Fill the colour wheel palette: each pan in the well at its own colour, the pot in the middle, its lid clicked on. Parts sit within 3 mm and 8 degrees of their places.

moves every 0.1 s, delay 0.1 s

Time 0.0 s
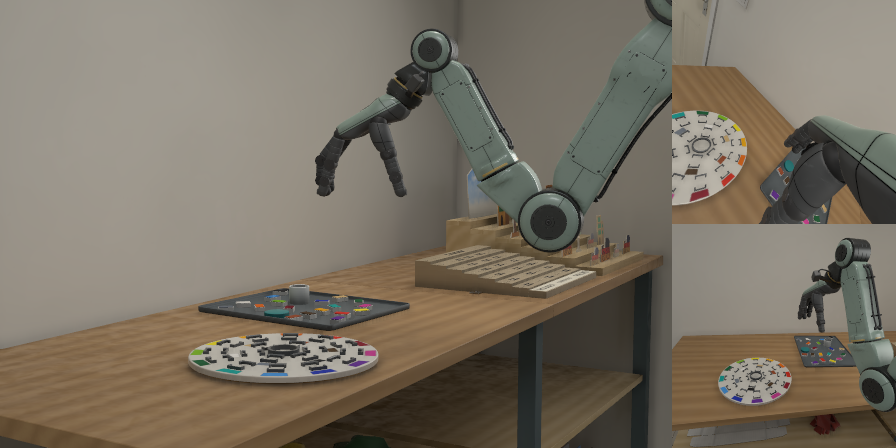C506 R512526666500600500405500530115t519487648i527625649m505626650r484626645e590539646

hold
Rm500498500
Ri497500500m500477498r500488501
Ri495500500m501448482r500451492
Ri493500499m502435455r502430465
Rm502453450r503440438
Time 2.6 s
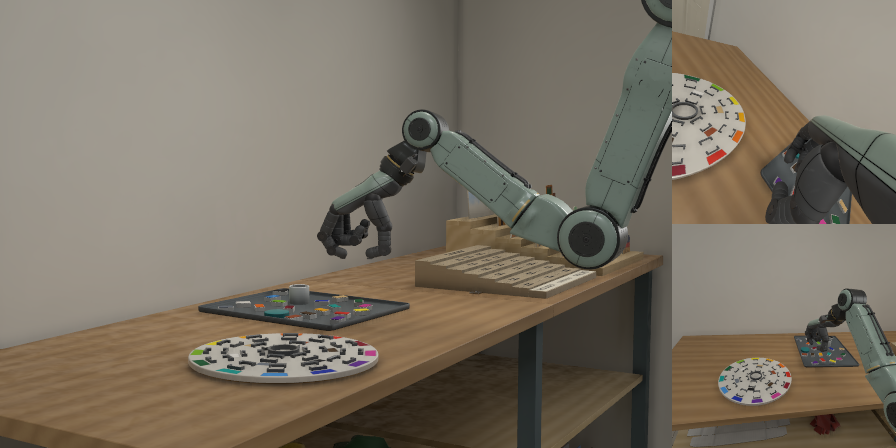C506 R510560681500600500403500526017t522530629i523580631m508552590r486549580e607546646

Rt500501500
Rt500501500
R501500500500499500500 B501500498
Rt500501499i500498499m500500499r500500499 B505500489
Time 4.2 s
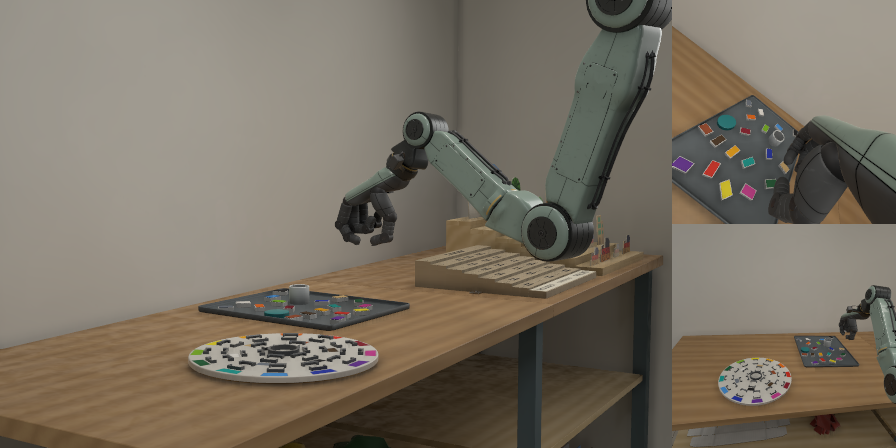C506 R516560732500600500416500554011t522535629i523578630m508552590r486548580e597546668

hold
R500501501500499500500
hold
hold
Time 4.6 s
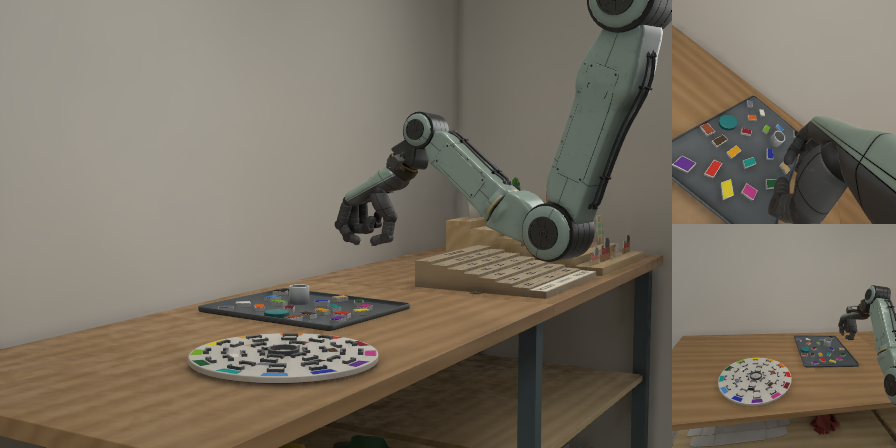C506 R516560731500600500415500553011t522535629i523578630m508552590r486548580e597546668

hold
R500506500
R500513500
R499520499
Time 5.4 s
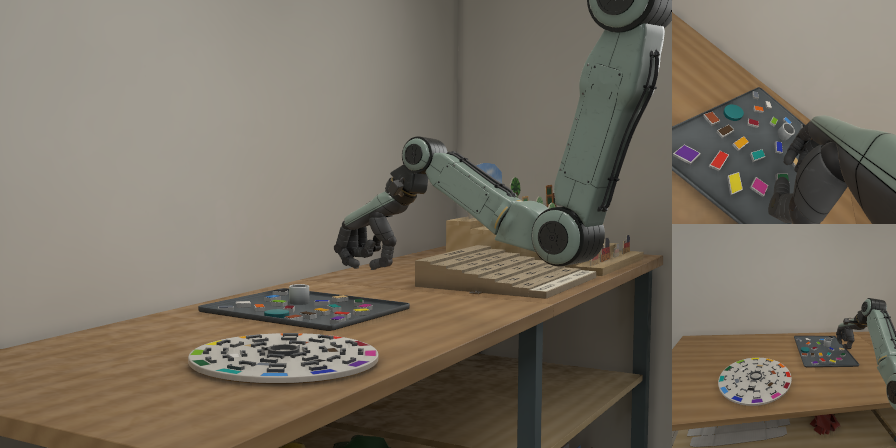C506 R515576731500600500415500553011t522535629i523578630m508552590r486548580e602548664

R500526499
R500520499
R499514499
hold
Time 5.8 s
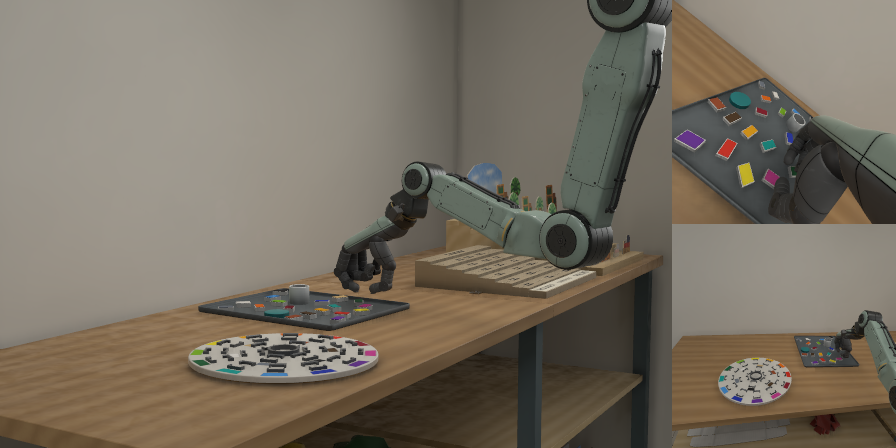C506 R515585730500600500415500553011t522535629i523578630m508552590r486548580e604548661

R500501500
hold
hold
R500504500
R500508501
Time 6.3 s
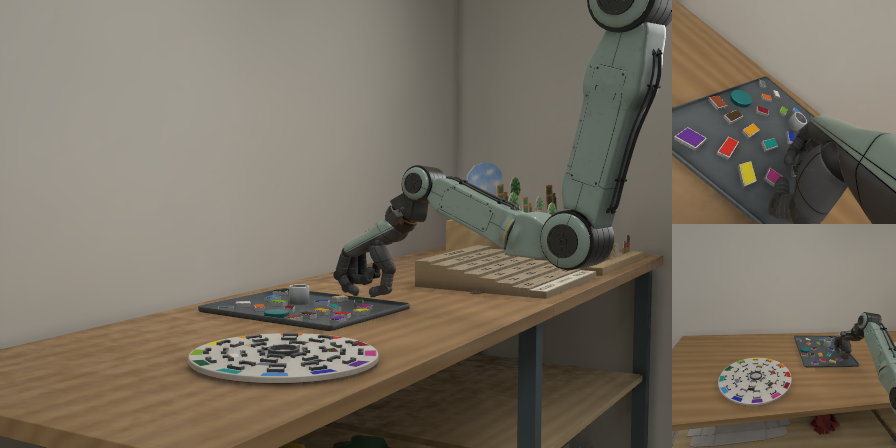C506 R515586730500600500415500553011t522535629i523578630m508552590r486548580e604548661

R500510501
R500509500
R500509500
R501509500
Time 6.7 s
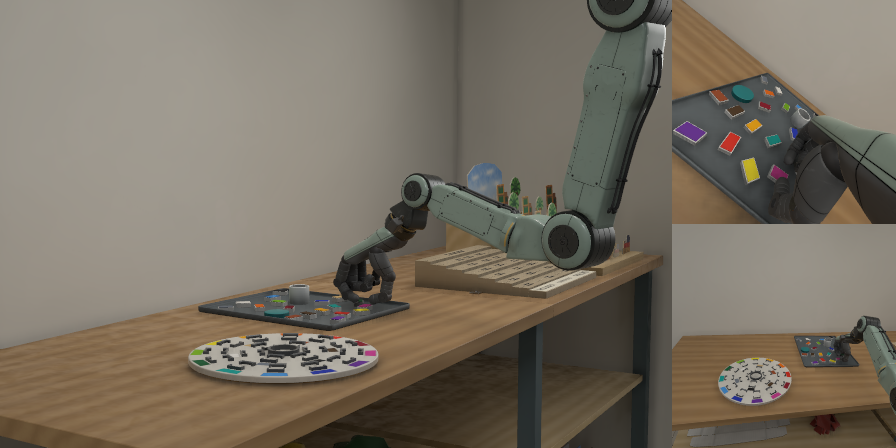C506 R515590731500600500415500553011t522535629i523578630m508552590r486548580e604548661

R501507500
R500504500
R500503500
R500502500
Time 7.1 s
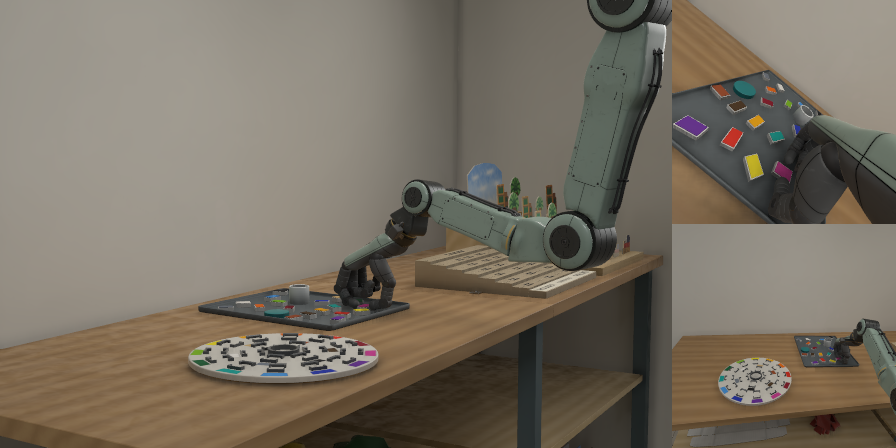C506 R515592731500600500415500553011t522535629i523578630m508552590r486548580e605549661

R500501500
Ri500500501
hold
hold
Rt500503500i500497501
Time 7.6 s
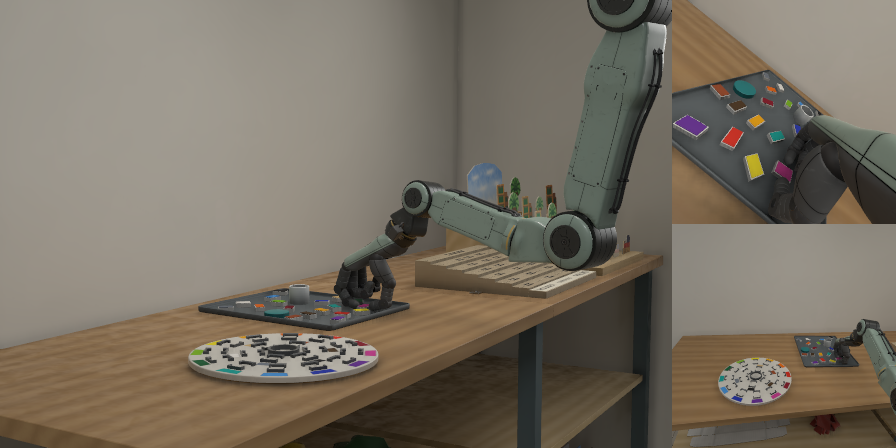C506 R515593731500600500415500553011t522535629i524577630m508552590r486548580e605549661

R500499499t500505500i500495501
R500498499i500495500
R500497500i500494500
R500493500t500498499i500498499
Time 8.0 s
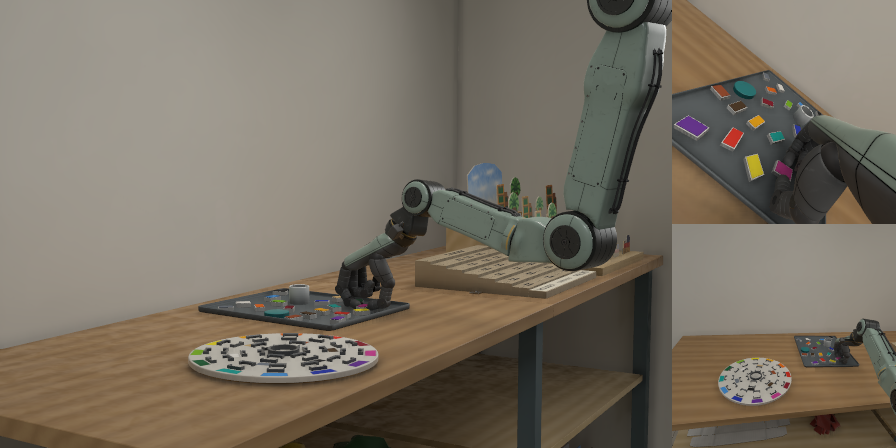C506 R515592731500600500415500553005t522538629i524573631m508552590r486548580e605549661

R500491499t501501498i501497498m500500498r500500498
R499491494500497500500t501504497i501496497m500499496r500500496
R498492487500492500500
R498493479500488500500t501506498i501495498m500500496r500500496
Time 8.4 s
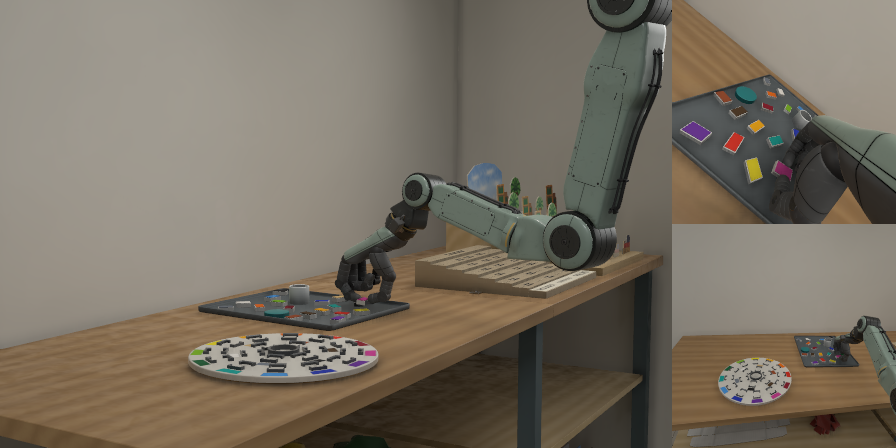C506 R515588729500600500414500550005t522538628i524572630m508552587r486548577e605549660

R498494474500485500500m500500496r500500497
R497495470500483500500i501494498m500500496r500500497
R496497468500482500500t500505498m500500496r500501497
R497498467499482500500m500500496r500501497
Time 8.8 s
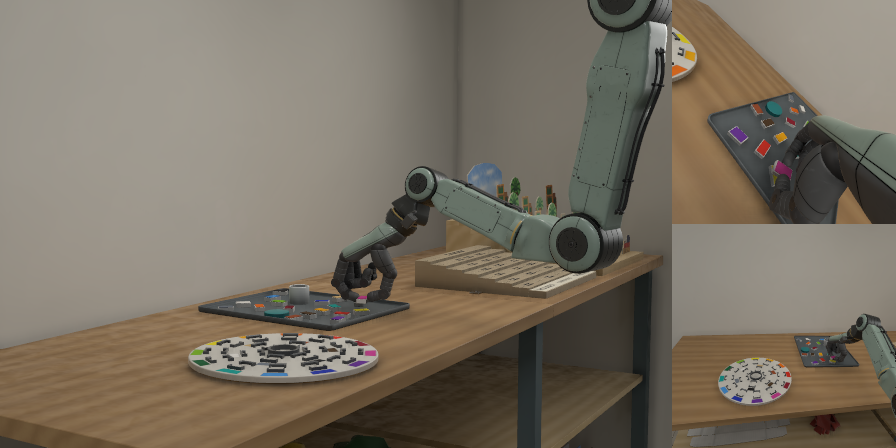C506 R513586715500600501403499525004t523538628i524571631m508552582r487549573e607549657

R497498467499481500500
R496497467500481500500m500500497r500501497
R497498467499481500500
R497499467499481500500m500501498r500501497
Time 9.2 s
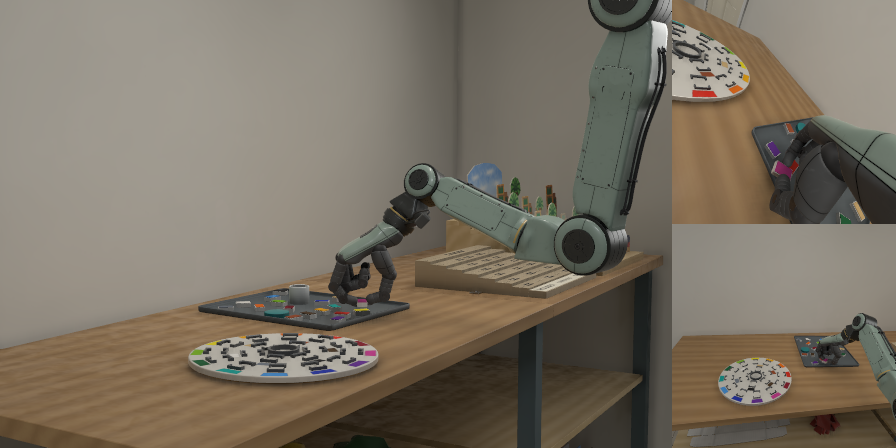C506 R512585702500600501400500500004t522538628i524571631m508552578r486550570e608550655

R496499467499482500500
R496499467499482499500m500502498r500502498
R497499467499481499500
R497499467499481500500
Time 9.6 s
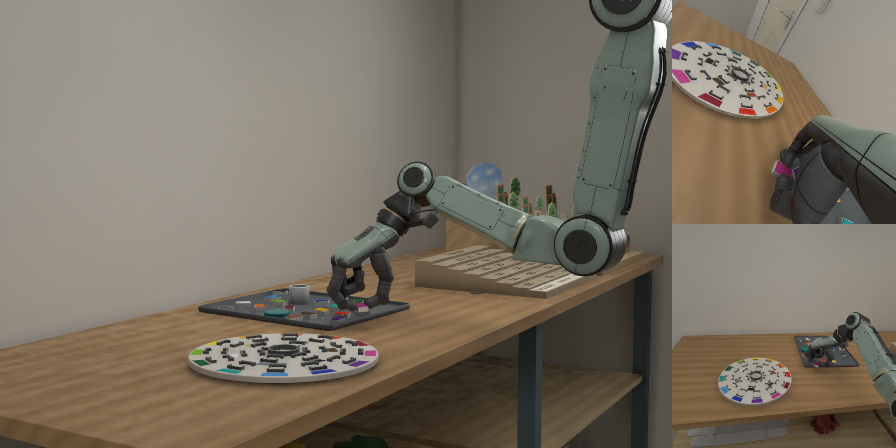C506 R511584687500600501404500472005t522538628i524571631m508554576r486552567e608550654

R497500467499481500500
R496500467499481500500
R496500467499482500500
R496499467499482500500
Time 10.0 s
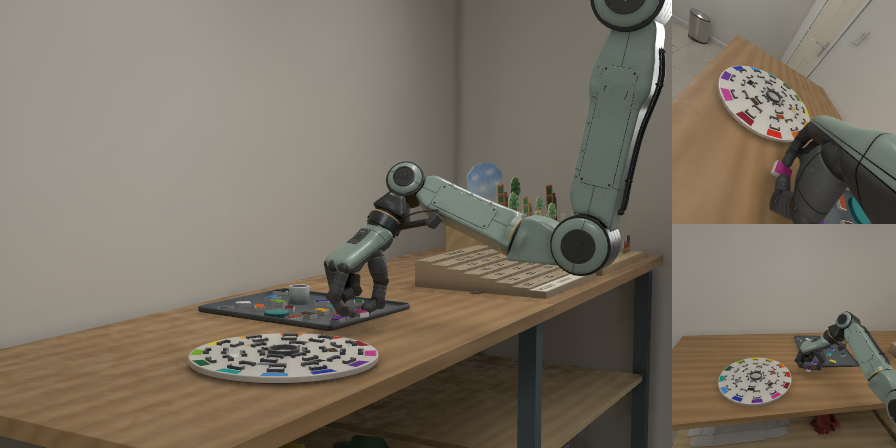C506 R510584672500600501416500445005t522538628i524571631m508554576r486552567e606550654

R497499467500481500500
R497500467500481500500
R497501467499482500500
R496500467499482500500
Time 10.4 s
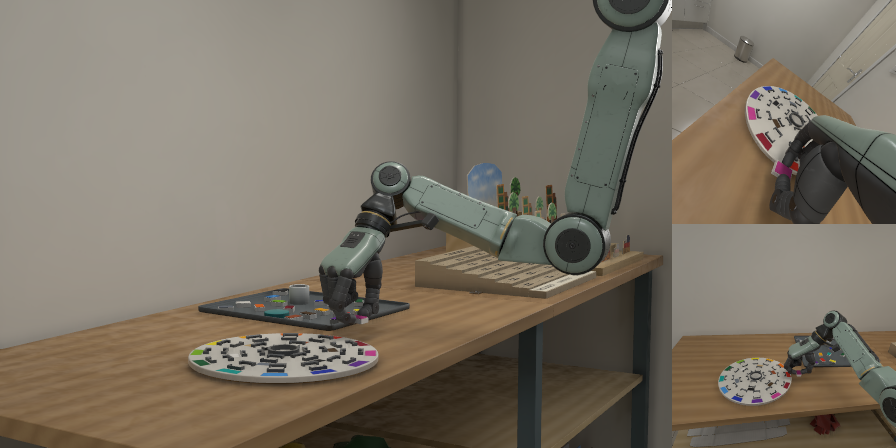C506 R508584657500600501435501424005t522538628i524571631m508554576r486552567e602549653

R496500467499481500500
R497501467499481500500
R497501467499482500500
R497501468499482499500
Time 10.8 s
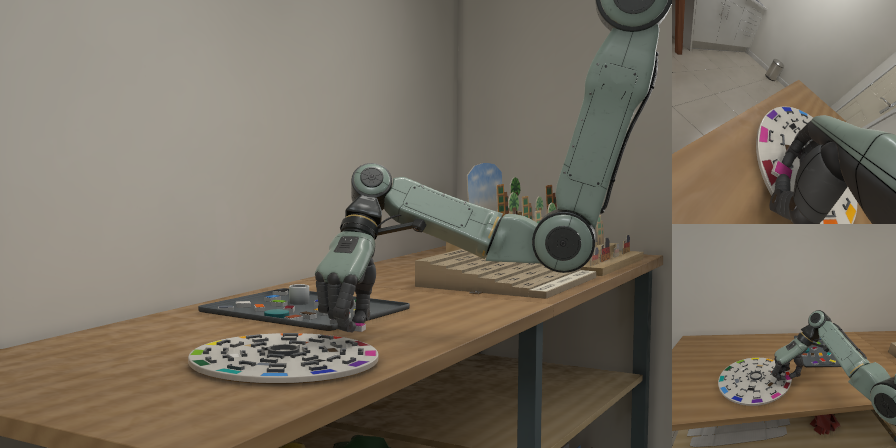C506 R507585642500600501460500408005t522538628i524571631m508554576r486552567e596548652

R496501469500483500500
R497502472500485500500
R498502477499487500500
R499502484499491500500
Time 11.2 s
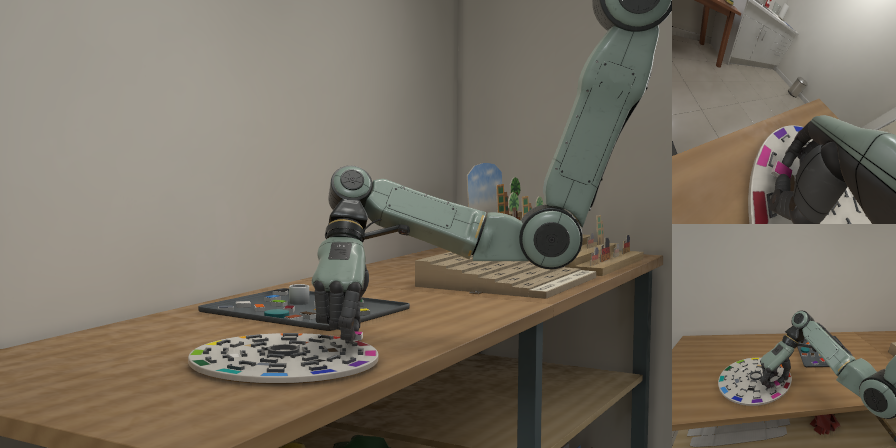C506 R506585629500600501484501401005t522538628i524571631m508554576r486552567e590546650

R499502490499494500500
R499501495
hold
R500500500500500500500
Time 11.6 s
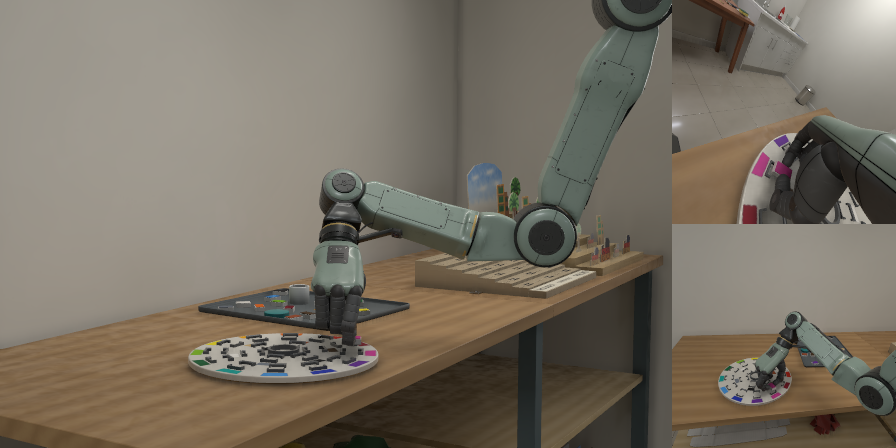C506 R505586625500600500492500400005t522538628i524571631m508554576r486552567e587545649

hold
R501501500
R501502500500499500500
R501504499
R501504499500499500500
R501504500
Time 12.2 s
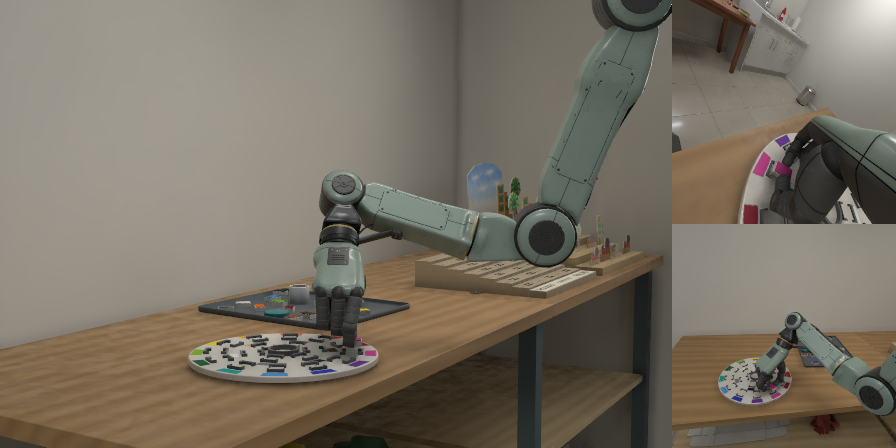C506 R506587625500600500493500400005t522538628i524571631m508554576r486552567e587545648

R500504500
R500504500
hold
hold
